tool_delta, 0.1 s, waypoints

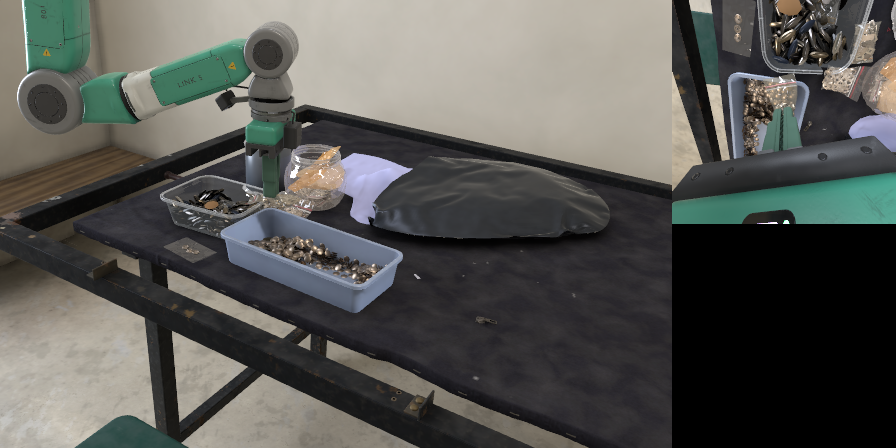R -89 418 981, -1 100 1, 22 0 97, 2. Base. Camera 528, 2 44 90, 100 -4 0

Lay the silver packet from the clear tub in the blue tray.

R436457502500499499503 B499500500
